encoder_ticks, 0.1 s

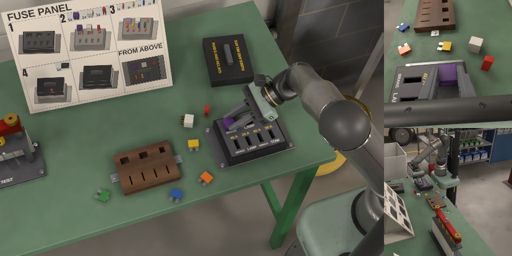R joints 100 -34 110 130 96 80 44, 383 317 884, -1 82 -57, 100 0 0, 27. Torso joints 376. Camera -322 696 2161, 48 -18 -86, -32 -95 2
3184,1666,3295,3530,3141,2963,2549,27,376

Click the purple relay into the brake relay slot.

3176,1665,3291,3527,3135,2951,2555,17,374
